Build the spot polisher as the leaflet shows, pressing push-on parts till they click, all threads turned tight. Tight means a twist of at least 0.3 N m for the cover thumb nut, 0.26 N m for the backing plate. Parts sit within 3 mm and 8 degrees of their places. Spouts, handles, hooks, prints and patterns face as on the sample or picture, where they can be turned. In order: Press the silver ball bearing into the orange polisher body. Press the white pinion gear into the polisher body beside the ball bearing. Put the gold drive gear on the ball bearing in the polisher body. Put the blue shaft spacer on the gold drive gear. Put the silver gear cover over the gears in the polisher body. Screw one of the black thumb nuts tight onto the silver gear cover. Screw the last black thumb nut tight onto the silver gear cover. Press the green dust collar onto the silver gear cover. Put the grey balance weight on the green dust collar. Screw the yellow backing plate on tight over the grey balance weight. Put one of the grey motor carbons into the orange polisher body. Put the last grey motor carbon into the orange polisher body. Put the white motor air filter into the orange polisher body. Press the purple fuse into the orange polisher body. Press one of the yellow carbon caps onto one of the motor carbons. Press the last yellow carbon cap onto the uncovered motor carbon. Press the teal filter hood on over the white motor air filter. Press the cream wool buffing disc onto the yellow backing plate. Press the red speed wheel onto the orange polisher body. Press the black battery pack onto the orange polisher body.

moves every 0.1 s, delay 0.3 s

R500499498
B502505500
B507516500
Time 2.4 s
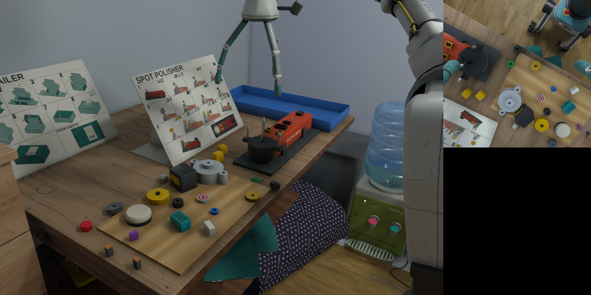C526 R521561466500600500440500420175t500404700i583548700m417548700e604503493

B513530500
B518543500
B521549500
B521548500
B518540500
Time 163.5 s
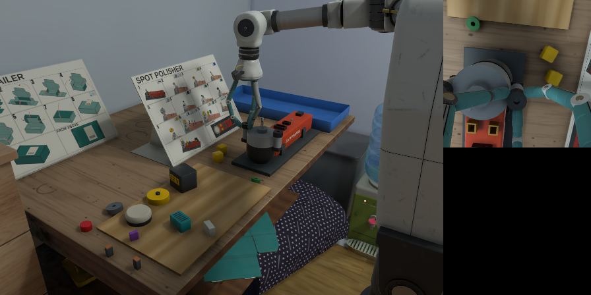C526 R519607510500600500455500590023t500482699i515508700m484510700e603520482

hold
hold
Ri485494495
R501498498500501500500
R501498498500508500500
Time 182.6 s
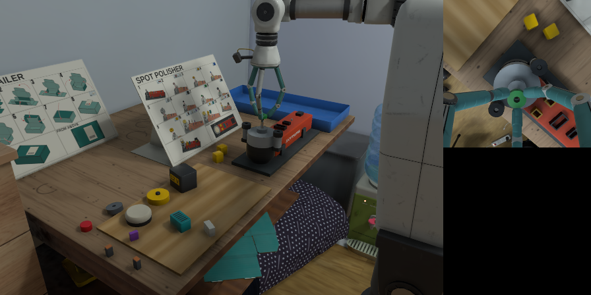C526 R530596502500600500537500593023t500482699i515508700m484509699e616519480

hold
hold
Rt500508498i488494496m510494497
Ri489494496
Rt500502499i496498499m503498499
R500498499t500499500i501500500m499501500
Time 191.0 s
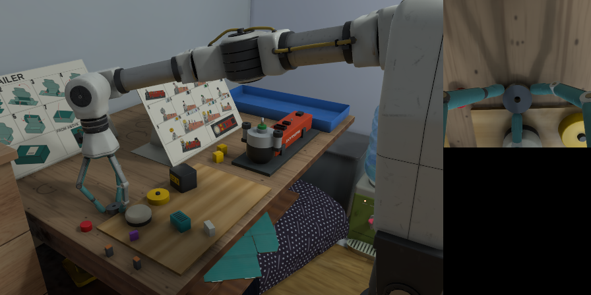C526 R431633437509599493592494540042t500473699i524514699m476513699e512541442

Rt500510497i487492496m513493496
R501497499t500514496i482490494m518490494
R501488499
R503477501
R514467508
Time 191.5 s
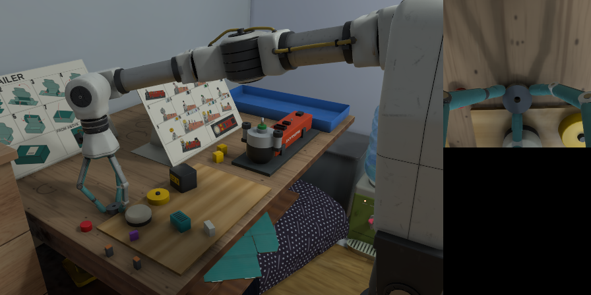C526 R432633437509599493592494540037t500475699i522513699m478513699e512541442

R527464516
R540467525500500501500
R547473530500500501500
R551478532501500501500
R552479532501500501500
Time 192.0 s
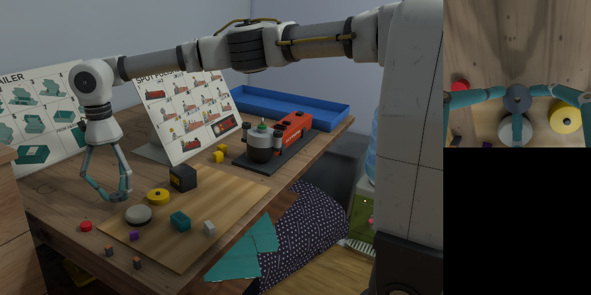C526 R435624440509599494592494540037t500476698i521513699m478512699e517536450

R552480532e552485536
R552479533501500501500
R552480533
R552480532501500501500
R552480532
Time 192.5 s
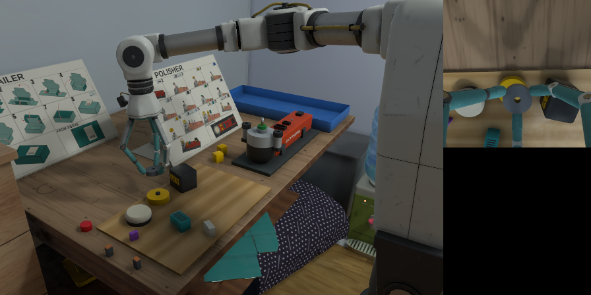C526 R457614454506600495592496540037t500476698i521513699m478512699e541529470

R552480532501500501500
R552479533501500501500
R551479533501500501500
R551479533501500501500
R551480532
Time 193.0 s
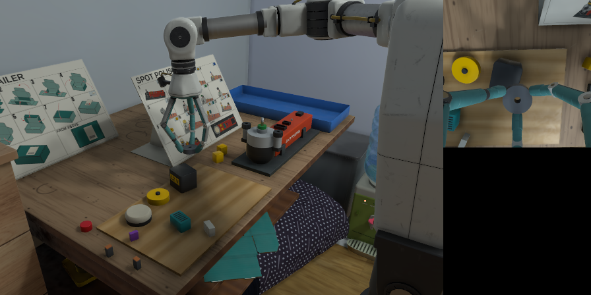C526 R480606469504600497592498540037t500476698i521513699m478512699e566524481

R552480532501500501500
R552480532
R552479533501500501500e551492496
R551480533e548492494
R550483531501500500500
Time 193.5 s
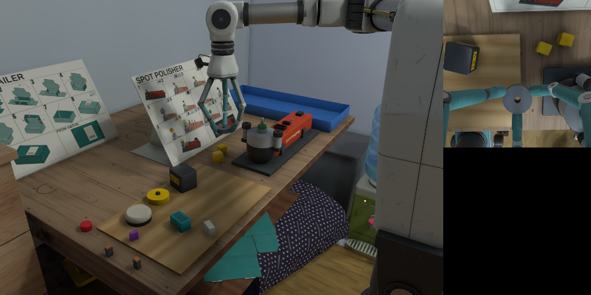C526 R503598484502600498592499540037t500476698i521513699m478512699e591520484

R546488528501500500500
R533500520
R519510511
R507512504
hold
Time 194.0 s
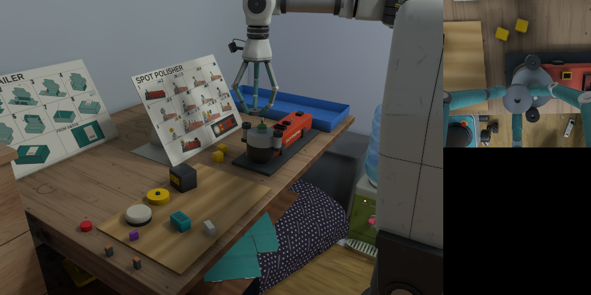C526 R526591499500600499592500540037t500476698i521513699m478512699e613518481

hold
hold
R499501497t500511497i484489494m518492494
R499503497
R499504497
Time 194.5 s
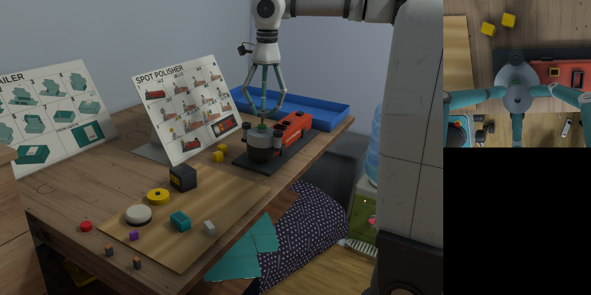C526 R530594502500600500592500540037t500476698i521513699m478512699e616519480

R500503498m516491495
R500502498
R500501499
R500500499i483491495
hold
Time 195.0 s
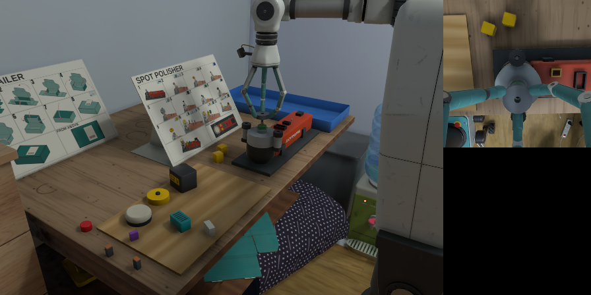C526 R530596502500600500592500540037t500476698i522512699m479513699e616519480

hold
hold
R501502498
R501507498
R500510498
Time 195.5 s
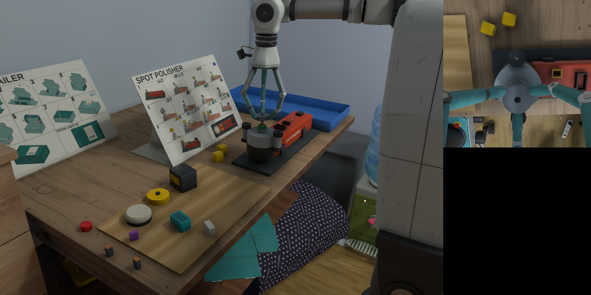C526 R530597502500600500592500540037t500476698i522513699m479513699e616519480

R500510498
R500508498
R500507498t500508498i487492496m513493496
R500504498t500503499i495497499m504498499
Rt500499500i500501500m499500500
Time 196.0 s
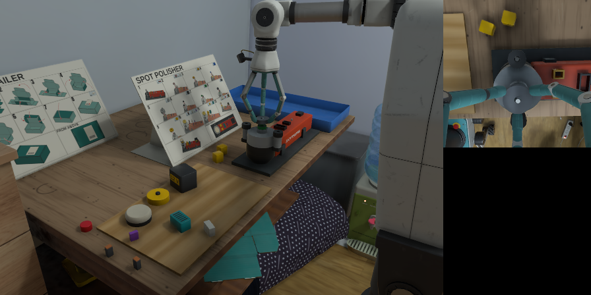C526 R530600502500600500592500540037t500476698i522513699m479513699e616520480

Rt500499500i501501500m499500500
R500500499t500498500i501501500m499501500
Rt500497500i502501500m498501500
Rt500497500i503501500m497502500
Ri503501500
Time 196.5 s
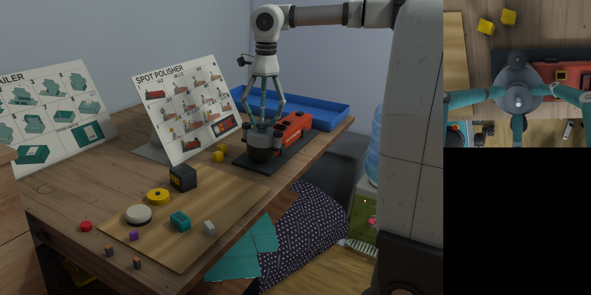C526 R530602502500600500592500540040t500475698i523514699m477514699e616521480

R500496499t500498501m498501500
R500484498t500498501
R497472497t500498500i501500500m499500500
R485470487500499500500t500499500
R471478476500498500500t500497500i503502500m497501500
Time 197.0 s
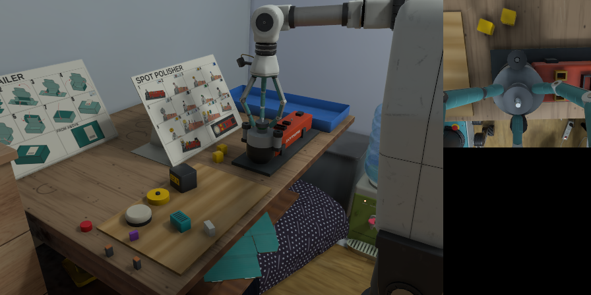C526 R530602502500600500592500540048t500471699i527515699m474516699e616521480

R458494467500496500500t500491500i507504500m493504500e468497507
R452507462500496500500t500490500i508505500m491505500e461500507
R451516460500495500500e457503506
R450519460500495500500e452506505
R450520460500494500500
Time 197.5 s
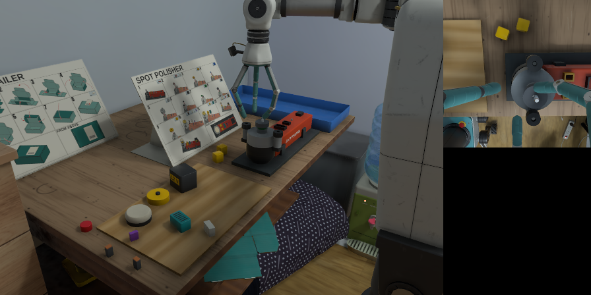C526 R521594496500600500591500542057t500465699i530517699m470517699e609519481

R450519460500494501500
R451518460500494501500
R451519460500494501500
R450519460500494500500
R450519460500494500500
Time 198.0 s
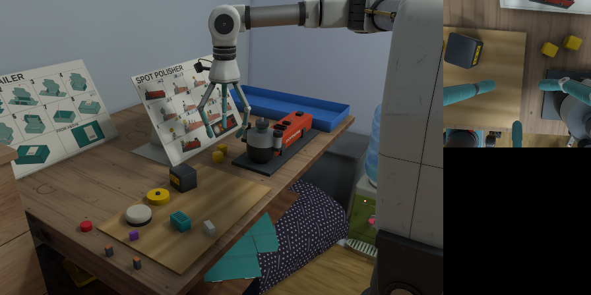C526 R499602479500600500587500549070t500458699i536521699m464521699e587521484

R450519460501494501500
R451519461501494501500
R452520461500495501500
R454520464500496501500e453511478
R465523472500497501500
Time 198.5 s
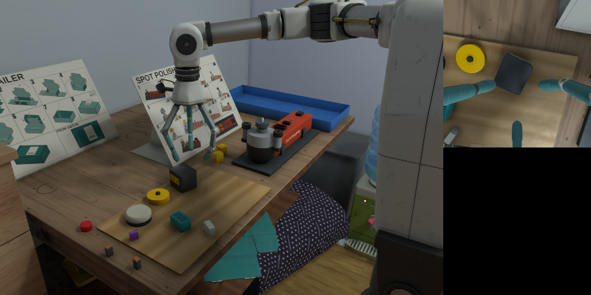C526 R477611462501600500582500557070t500458699i536521699m464521699e563526480

R478524481
R490518490
hold
hold
hold
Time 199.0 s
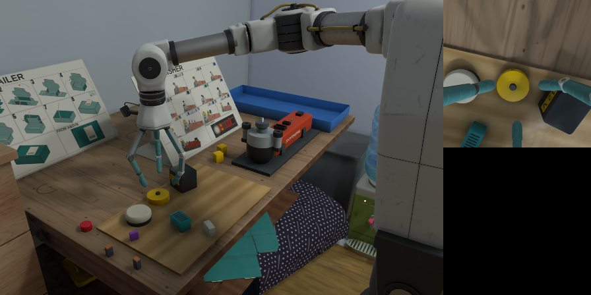C526 R459621449500600500579500562070t500458699i536521699m464521699e543531471

hold
R501508499
R501517499500499500500
R501522499
R500520499t500502500i498499500m502499500
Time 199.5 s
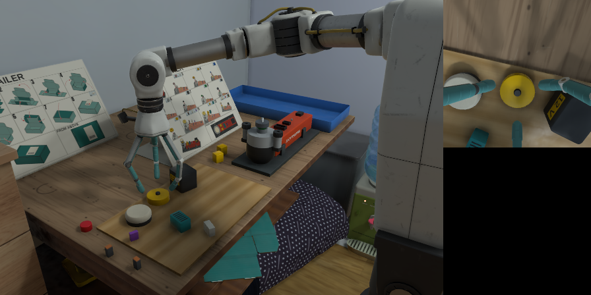C526 R458623448500600500579500562070t500458699i536521699m464521699e542533470

R501513499t500505500i496498500m504498500
R501506499i496498500
R500501499t500504500i496498500m504498500
Rt500504500i496497500m504498500
Rt500504500i496497500m504498500
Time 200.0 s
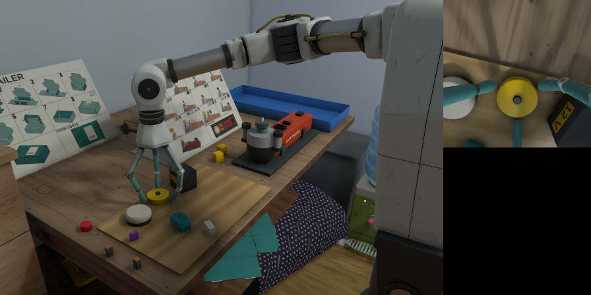C526 R458631448500600499578500563066t500461699i534520699m466520699e542537469

Rt500504500i496497500m504498500
Rt500501500i499499500m501499500
R501497499t500506499i491495498m508495498
R501488499t500512497i484490496m515491496
R502477500501499500500t500516496i480488494m519489495
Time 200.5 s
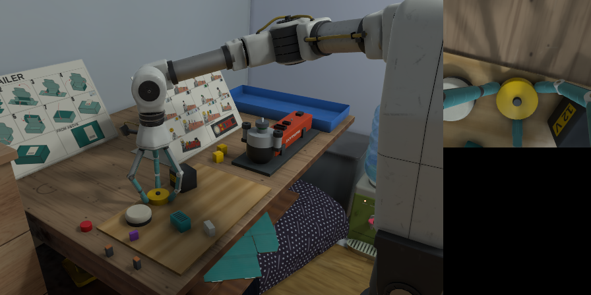C526 R458632448500600500578500563056t500466699i529517700m470518699e542537469

R507463504501495500500
R515456510500489500500t500514497m519489495
R528459520500483500500i482488495
R539466528500477499500
R545473533500472499500
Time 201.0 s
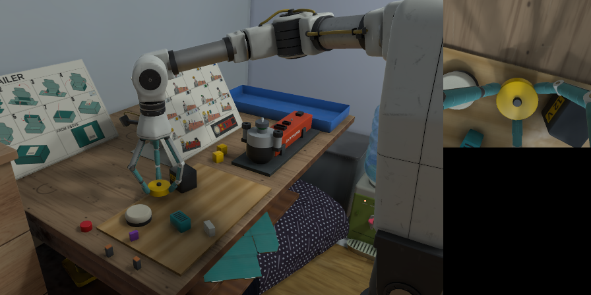C526 R459624449500600500576500565053t500468699i528517699m471517699e543534471

R548477535500469499500
R548478535500467500500
R549478535500465499500
R548478535500463499500
R548478535500462499500e551488507
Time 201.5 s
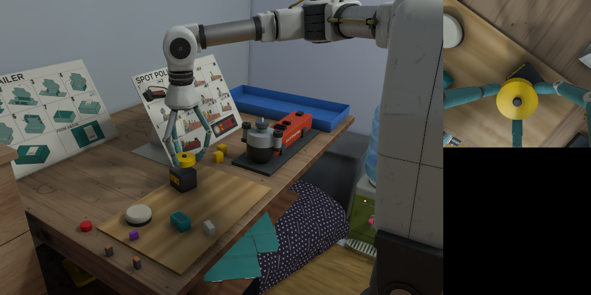C526 R477610462499600500545500589053t500468699i528517699m471517699e561526479

R548477535500462499500
R548477535500462499500
R548478535500463499500
R548478536500464500500
R548478535500467500500
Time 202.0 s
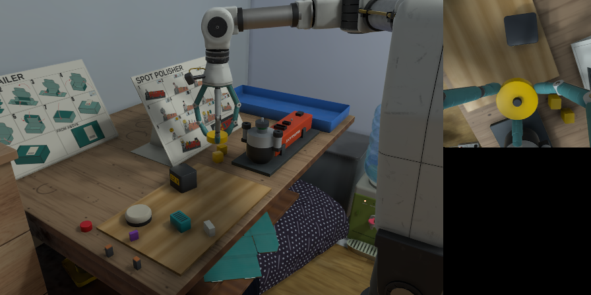C526 R499601478500600500491500600053t500468699i528517699m471517699e585521483

R548478535500469500500
R547481533500473499500
R543486531500478499500
R531499522500485499500
R517510512500491499500
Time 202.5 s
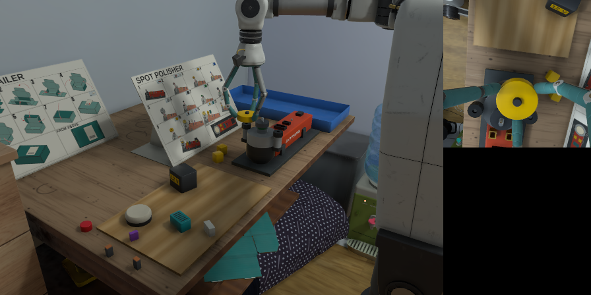C526 R522591496499600500439500580053t500468699i528517699m471517699e610518481

R506512504
R501506500501499500500
hold
hold
Ri482487494m520490495
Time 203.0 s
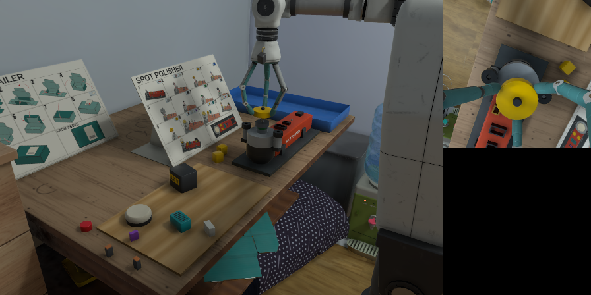C526 R530593502500600499429501570053t500468699i528517699m471517699e616519480

R500499498
R500501498
R500503497
R500504498
R500504498
